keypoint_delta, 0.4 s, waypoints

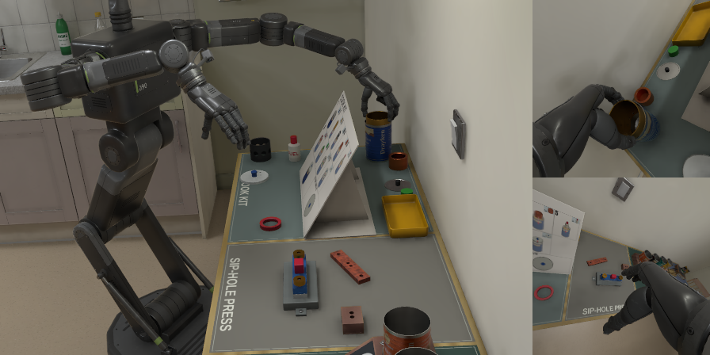R -146 590 1457, 0 100 1, 85 0 -52, 96, tips 15 -12 123, 21 106 124, 4 106 125, -13 107 122, -28 104 102. L 297 775 2008, -1 100 0, -85 -1 53, 72, tips 15 -4 124, 24 -91 126, 6 -92 125, -10 -43 56, -22 -41 51. Base. Camera 925, -4 43 90, 100 8 0

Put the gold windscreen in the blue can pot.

R500500500500499500500499500 L500507500512501493487501508t501488500i499507501m500506500r500500500l500500500 B500500500
